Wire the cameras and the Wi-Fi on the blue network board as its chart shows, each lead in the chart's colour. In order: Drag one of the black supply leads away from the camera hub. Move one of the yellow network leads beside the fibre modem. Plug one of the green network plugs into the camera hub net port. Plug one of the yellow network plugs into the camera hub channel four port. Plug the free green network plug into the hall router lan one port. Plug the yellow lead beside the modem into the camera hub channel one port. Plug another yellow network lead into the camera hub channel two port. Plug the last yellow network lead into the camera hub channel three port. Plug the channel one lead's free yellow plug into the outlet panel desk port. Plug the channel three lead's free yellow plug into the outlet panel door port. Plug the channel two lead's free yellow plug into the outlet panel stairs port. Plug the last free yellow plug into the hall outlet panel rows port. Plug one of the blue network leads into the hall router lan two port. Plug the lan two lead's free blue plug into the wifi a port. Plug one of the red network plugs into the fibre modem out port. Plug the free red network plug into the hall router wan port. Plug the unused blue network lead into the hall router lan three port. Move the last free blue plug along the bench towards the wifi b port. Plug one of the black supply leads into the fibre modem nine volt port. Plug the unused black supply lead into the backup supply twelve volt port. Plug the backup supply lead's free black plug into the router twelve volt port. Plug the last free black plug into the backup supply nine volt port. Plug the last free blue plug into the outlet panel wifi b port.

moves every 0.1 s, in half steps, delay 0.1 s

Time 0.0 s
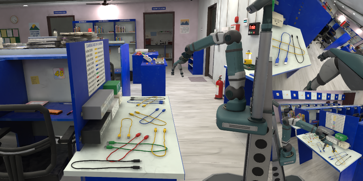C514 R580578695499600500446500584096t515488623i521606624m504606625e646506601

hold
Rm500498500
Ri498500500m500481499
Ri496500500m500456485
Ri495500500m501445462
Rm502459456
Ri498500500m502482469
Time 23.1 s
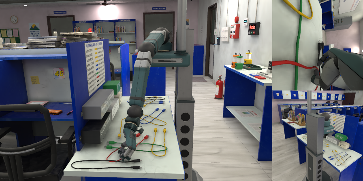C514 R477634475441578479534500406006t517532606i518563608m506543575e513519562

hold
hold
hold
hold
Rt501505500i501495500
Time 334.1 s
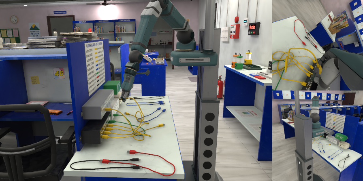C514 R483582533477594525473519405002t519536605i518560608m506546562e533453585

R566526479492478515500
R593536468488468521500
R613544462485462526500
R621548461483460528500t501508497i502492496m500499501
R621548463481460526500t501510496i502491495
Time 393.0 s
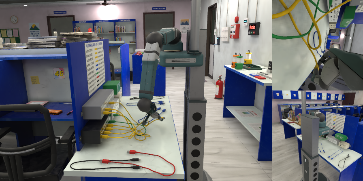C514 R533622566573563528464500593004t518533606i518559608m507545563e525506562

R500474500e500476500
R500458500e500460500
R502448502e500450500
R502442502e500442500
R500446500e500446500
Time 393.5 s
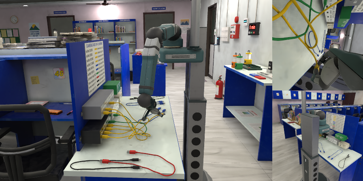C514 R533614566573563528464500593004t518533606i518559608m507545563e525499562

R500452498e500454500
R500458500e500462500
R500470500e502474500
hold
hold
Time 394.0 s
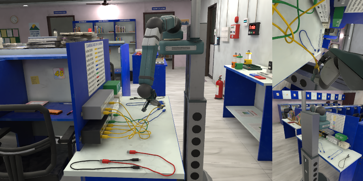C514 R533602566573563528464500593004t518533606i518559608m507545563e525487562

hold
hold
Rt500507497
R498498500498500498500
R492496499487496493500
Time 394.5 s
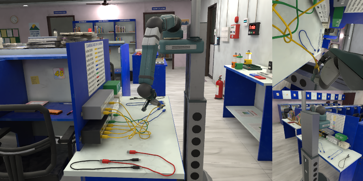C514 R533602566573563528464501593004t518533607i518559608m507545563e524487562

R483494493471490487500
R469490489448480481500
R457486486432470476500i502491494
R448484483424458479500
R446482481420448485500t500509495i502489493
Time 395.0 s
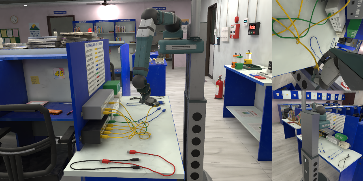C514 R524600562579559515450548572004t518533607i518558608m507545563e517471566

R446482477421438493500t500511494i503488492
R446482477426432503500t500513493i503486491
R446482477433426512500t500514492i502485490
R446482477438422520500t501515492i499484489
R446482477444418529500
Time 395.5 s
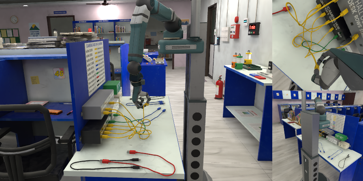C514 R509596557566572521427568492003t516533606i520559608m507545563e512454574

R446482477449416539500t503515492
R446482477456416546500
R446482477463416554500
R446482479469418561500
R448484479476420568500
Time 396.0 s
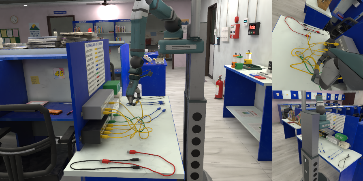C514 R493592551511597521443523421003t517533606i520558608m507545563e511447578

R452488478481424576500
R456494480487430581500
R465510485492438585500
R471526491495448583500
R474534496498464570500
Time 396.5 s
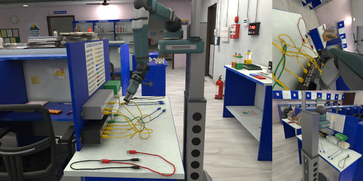C514 R480591546445583499491493401003t517533606i520558608m507545563e509456576

R472532499498478550500
R472522502501492528500
R476512502
R486504501498502502500t503514493i502485490
Rt503509495i501489493
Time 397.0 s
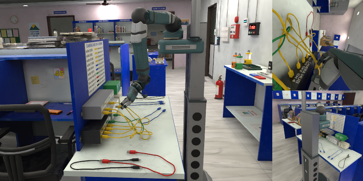C514 R473596545423562490506492401003t517533607i519558608m507545563e505474575

Rt502506497i500492495
Ri501492495
hold
hold
hold
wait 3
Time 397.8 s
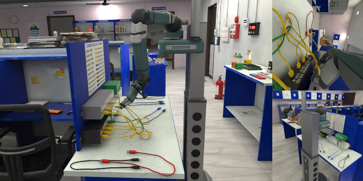C514 R473596545423562490506492401004t519533607i518558608m507545563e505474575

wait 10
R492500505504500500500
R485500509508502497500
R473498514514502497500
R468498519516504497500
R466498519516504495500t499508496i502491495
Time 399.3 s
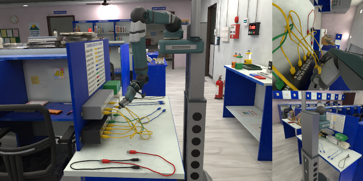C514 R469596548423564495505499400004t519533607i518558608m507545563e503470577

R469500517516504495500t499507496i502492495
R473498510t499508496i502491495
R480500506506502497500t499507497i501492495
R484500503502502498500
R486498501500502500500
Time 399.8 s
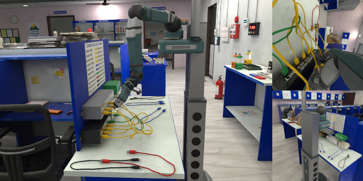C514 R462596551425567503502508400004t518533607i518558608m507545563e500467580

R488498499
R488500497500502500500
R490500497t500509495i502490494
R492500497t500510495i503489494
Rt500512494i503487493
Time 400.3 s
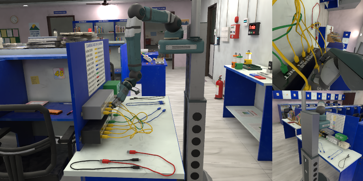C514 R460596551426567504501508400004t519533607i518558607m507545563e500467581

Rt499514493i502486491
Rt499516492i500484490
Rt499517491i500484489
hold
hold
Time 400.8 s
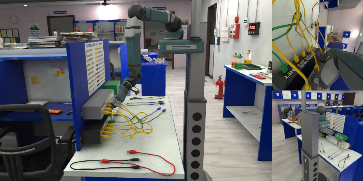C514 R460596551426567504501507400004t519533607i519558608m507545563e500467581

hold
R495500494t501518489i503483488
Rt501519488i503482487
R493498495t501520488i503481487
R490498497
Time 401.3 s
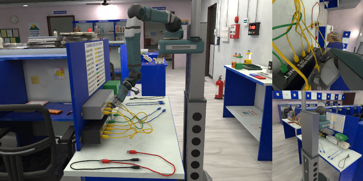C514 R460596551426567504501507400004t519533607i518558608m507545563e500467581

R488498495
R484498495500502500500
R480498496
R477500494
R479500494498502502500
